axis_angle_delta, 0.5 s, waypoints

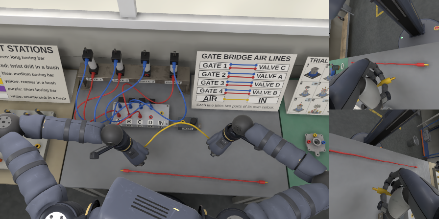R 400 -251 109, 37 0 -93, -74 60 -30, 2, tips 18 34 106, 20 57 108, 7 45 63, -10 43 56, -22 42 51. L 339 76 148, 41 -5 -91, 72 63 29, 2, tips 18 -35 105, 18 -57 107, 7 -45 62, -10 -44 55, -22 -42 50. Base. Camera 82 -48 1191, 40 2 -92, 5 -100 0

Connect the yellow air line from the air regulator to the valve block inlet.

right position: 2.1 1.3 0.1; rotation: 0.58 -0.57 -0.58 18.8; gripper: 0.0; thumb: 0.1 0.8 -0.4; index: 0.1 -0.8 -0.4; middle: 0.0 0.0 0.0; ring: 0.0 -0.1 0.0; little: 0.0 0.0 0.0
left position: 3.1 -3.0 -2.4; rotation: -0.61 -0.55 0.58 21.4; gripper: 0.0; thumb: 0.2 -2.0 -1.1; index: 0.4 1.7 -1.1; middle: 0.0 0.0 0.0; ring: 0.0 0.0 0.0; little: 0.1 0.1 0.1
